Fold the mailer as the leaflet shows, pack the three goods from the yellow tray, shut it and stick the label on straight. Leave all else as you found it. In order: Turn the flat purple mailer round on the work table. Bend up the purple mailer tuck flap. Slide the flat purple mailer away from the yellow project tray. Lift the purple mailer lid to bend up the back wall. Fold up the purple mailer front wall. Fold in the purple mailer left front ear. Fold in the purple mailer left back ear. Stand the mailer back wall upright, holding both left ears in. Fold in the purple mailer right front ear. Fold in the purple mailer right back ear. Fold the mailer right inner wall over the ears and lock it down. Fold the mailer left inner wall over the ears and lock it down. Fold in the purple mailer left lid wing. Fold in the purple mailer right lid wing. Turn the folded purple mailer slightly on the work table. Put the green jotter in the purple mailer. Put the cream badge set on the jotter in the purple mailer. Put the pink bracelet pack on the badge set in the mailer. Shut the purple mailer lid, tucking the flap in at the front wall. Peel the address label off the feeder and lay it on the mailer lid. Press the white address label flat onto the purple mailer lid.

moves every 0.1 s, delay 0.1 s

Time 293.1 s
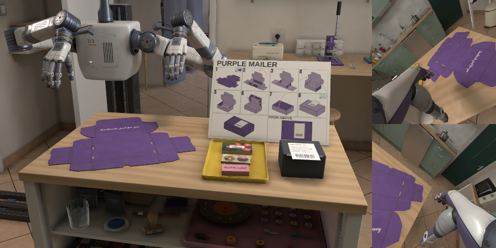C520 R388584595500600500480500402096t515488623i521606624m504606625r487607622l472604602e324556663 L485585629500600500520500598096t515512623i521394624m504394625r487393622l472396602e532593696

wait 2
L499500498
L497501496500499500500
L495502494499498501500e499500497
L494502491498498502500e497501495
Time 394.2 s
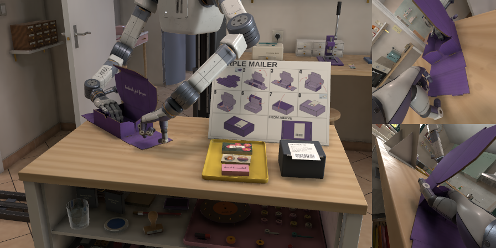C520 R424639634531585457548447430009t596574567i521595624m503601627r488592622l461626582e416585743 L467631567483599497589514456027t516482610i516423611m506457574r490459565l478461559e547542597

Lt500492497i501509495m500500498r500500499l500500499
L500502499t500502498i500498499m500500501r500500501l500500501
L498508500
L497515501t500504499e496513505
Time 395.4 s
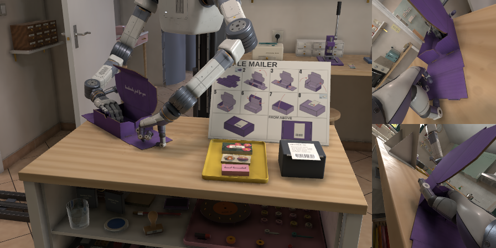C520 R424639634531585457548447430009t596574567i521595624m503601627r488592622l461626582e416585743 L465636570483599496589513456027t515483607i516425608m506457574r490459566l479461560e546546599

Lt502498500
hold
L496502503t503498499
L495500504t503497499
L495497504
Rt497505497r499499500 L495495504
Rr499498500 L495495504
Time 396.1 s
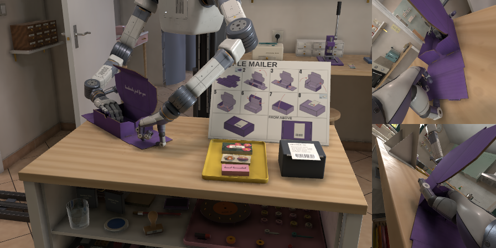C520 R424639634531585457548447430008t595574566i521594624m503600627r488592622l461626582e416585743 L464635570483599496589513456028t515483607i516425608m506457574r490459566l479461560e546546598

Rt498505497 L495494504t504496498
Rt499504497i500498500r499497500 L495493504
L495492504t504495498
L495492505
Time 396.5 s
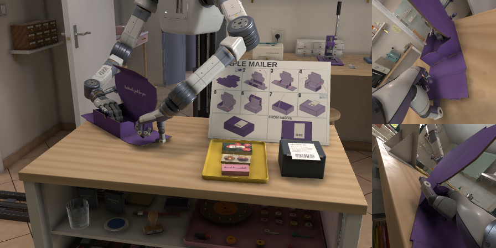C520 R424639634531585457548447430006t596576562i520594624m503600627r487592621l461626582e416585743 L464632570483599496589513456027t516483607i516425608m506457574r490459566l479461560e547544598

L495493505t503495497
L495494505
hold
hold
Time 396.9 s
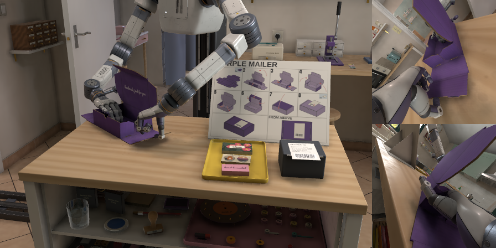C520 R424639634532585457548447430005t597577561i520594624m503600627r487592621l461626582e416585743 L464629571483599496589513456024t517480605i516425608m506457574r490459566l479461560e549542597

Lt503498499
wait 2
L496506502t503499500
L497511501t502499500
L500514499t502499500
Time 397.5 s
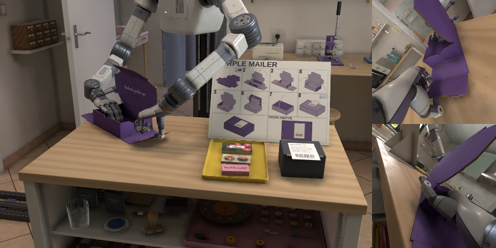C520 R424639634532585457548447430005t597577561i520594624m503600627r487592621l461626582e416585743 L464630571483599496589513456025t517480606i516425608m506457574r490459566l479461560e548543598

L502513496t502499500
L503510495
L503508496500499500500t501499500
L502508498t499500500
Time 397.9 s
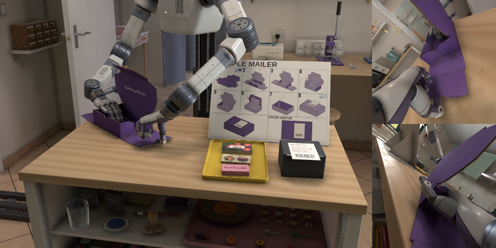C520 R424639634532585457548447430005t596577561i520594624m503600627r487592621l461626582e416585743 L465634570483599497589514456025t519480606i516425608m506457574r490459566l479461560e547546598

L499508499t498501501
L496505502e497499500
L494503505
L494503505t499501500
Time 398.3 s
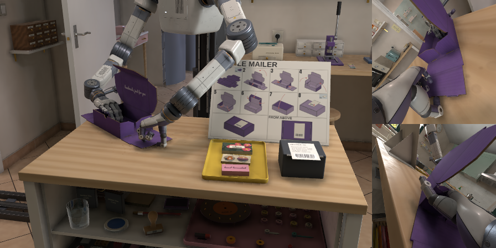C520 R424639635532585457548447430005t596577561i520594624m503600627r487592621l461626582e416585743 L465636570483599497589514456025t517481607i516425608m506457574r490459566l479461560e546546599

L495503505
hold
L496503503
hold
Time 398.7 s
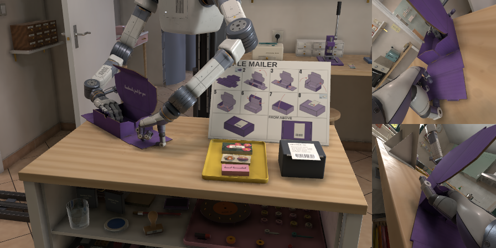C520 R424639634532585457548447430005t596577561i520594624m503600627r487592621l461626582e416585743 L464636571483599496589513457027t515483607i516425608m506457574r490459566l479461560e546546599

hold
L496499502t502498499
L496495502
L496490503
